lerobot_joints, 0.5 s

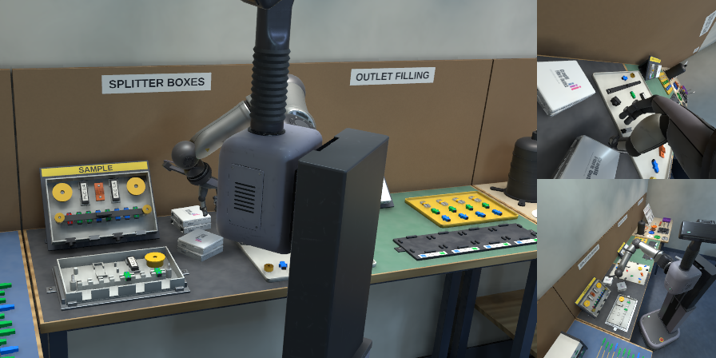R joints 118 65 30 107 74 87 -26, 380 -387 96, -1 1 -100, -38 -92 0, 30, tips 13 18 104, 20 60 105, 5 61 105, -8 34 55. Torso joints 833. Base. Camera -486 1126 857, 40 -85 -36, -89 -44 6
{"j1.pos": 117.5, "j2.pos": 65.3, "j3.pos": 30.3, "j4.pos": 107.0, "j5.pos": 73.5, "j6.pos": 87.0, "j7.pos": -26.3, "grip.pos": 37, "thumb_x.pos": 12.7, "thumb_y.pos": 18.3, "thumb_z.pos": 104.3, "index_x.pos": 20.1, "index_y.pos": 60.4, "index_z.pos": 105.1, "middle_x.pos": 5.4, "middle_y.pos": 60.7, "middle_z.pos": 104.9, "ring_x.pos": -8.4, "ring_y.pos": 33.8, "ring_z.pos": 55.0, "t1.pos": 832.7, "forward.pos": 0.0, "left.pos": 0.0, "turn_left.pos": 0.0}

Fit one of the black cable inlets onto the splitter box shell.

{"j1.pos": 122.3, "j2.pos": 79.8, "j3.pos": 20.1, "j4.pos": 101.8, "j5.pos": 56.8, "j6.pos": 76.8, "j7.pos": -42.1, "grip.pos": 37, "thumb_x.pos": 12.9, "thumb_y.pos": 18.6, "thumb_z.pos": 104.4, "index_x.pos": 20.0, "index_y.pos": 60.5, "index_z.pos": 105.1, "middle_x.pos": 5.4, "middle_y.pos": 60.6, "middle_z.pos": 104.9, "ring_x.pos": -8.4, "ring_y.pos": 33.6, "ring_z.pos": 54.3, "t1.pos": 832.7, "forward.pos": -0.1, "left.pos": -0.2, "turn_left.pos": 0.0}
